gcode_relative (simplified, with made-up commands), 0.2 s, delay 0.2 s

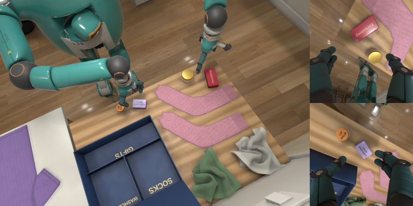R 440 100 110, 0 0 -100, -58 82 0, 68, tips 0 -45 145, 12 40 147, -12 40 147. L 397 461 127, 0 0 -100, 63 -78 0, 121, tips 0 70 146, 12 -69 147, -12 -69 147. Base. Camera 819 141 852, -39 5 -92, 34 94 -9

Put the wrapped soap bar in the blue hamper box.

T1 G91 G1 X0.7 Y2.9 Z-2.0 A0.0 B0.1 C6.4 S66.1
T1 M100 (thumb) 0.0 2.2 -0.1
T2 G91 G1 X8.7 Y5.0 Z-4.5 A-0.2 B0.1 C6.7 S121.8
